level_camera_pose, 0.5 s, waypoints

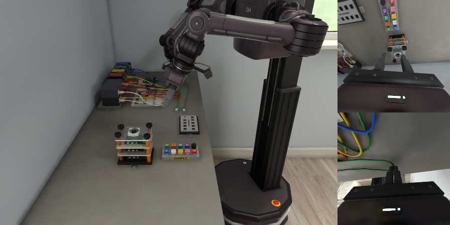R 95 608 1552, 45 89 -7, 15 1 99, 2. L -12 391 833, -37 93 9, -26 -1 -97, 40. Base. Camera 640, -1 47 88, 100 3 0
R524652638545589493515501599002 L497598458463593509474499403040 B500500500

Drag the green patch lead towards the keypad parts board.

R524656639544590493514500599000
